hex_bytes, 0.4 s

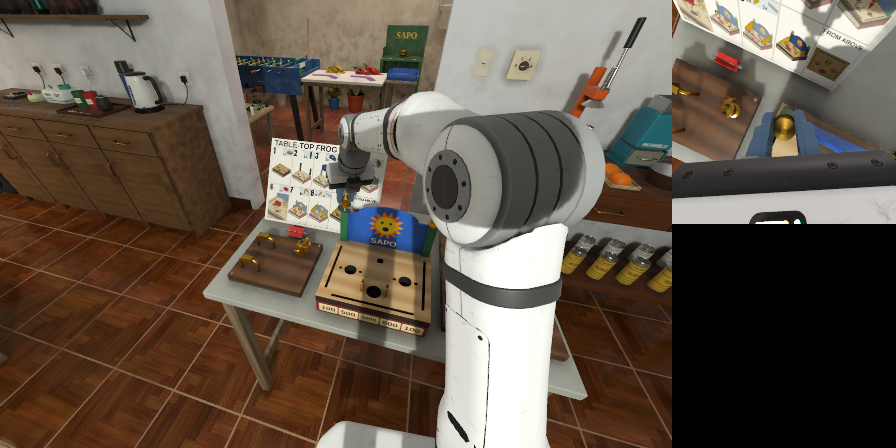R 26 405 613, -9 94 34, 97 1 24, 23. Base. Camera 603, 0 63 77, 100 0 0

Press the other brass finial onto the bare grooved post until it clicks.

7E97FB85B800800800FFF800800800
